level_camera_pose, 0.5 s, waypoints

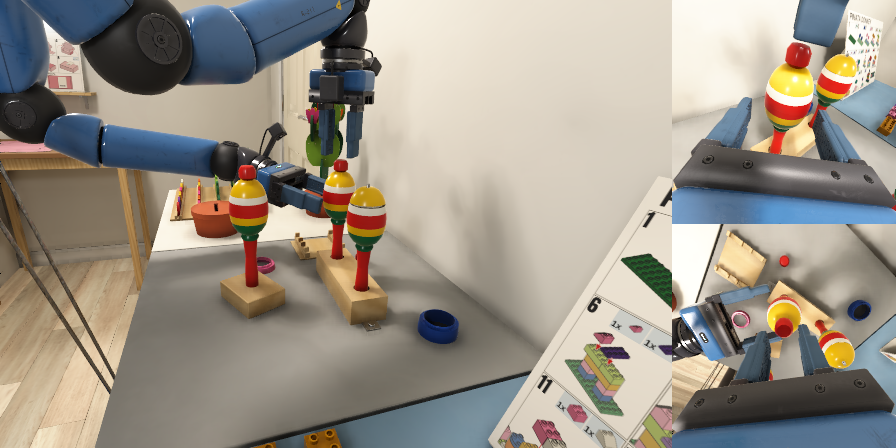R 10 95 635, 1 100 1, 90 0 -45, 37. L -11 187 652, 89 19 -41, -42 0 -91, 79. Base. Camera 339, 1 34 94, 100 -4 0
R502524409501600501590500455037 L497547413589519459458500409079 B500500500

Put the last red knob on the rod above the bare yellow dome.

R495530391517593534589500454046 L496556425575546452446500416038
